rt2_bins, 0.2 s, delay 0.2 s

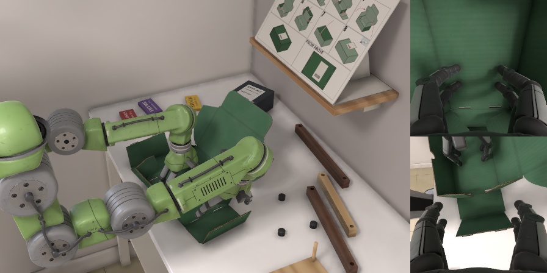R 567 -191 108, 0 44 -90, 98 -19 -9, 126, tips 19 -74 147, 18 74 147, -18 74 147, -18 -74 147. L 571 5 17, 0 1 -100, -100 7 0, 66, tips 19 41 147, 18 -41 146, -18 -41 146, -18 41 146. Base. Camera -112 -1043 1125, 48 65 -59, 81 -59 0

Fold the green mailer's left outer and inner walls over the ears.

0 128 130 128 127 128 131 0 128 128 128 128 128 128 128 128 128 128 128 128 128 128 128 128 128 128 113 128 128 128 128 128 128 128 128 128 128 128 128 128 128 128
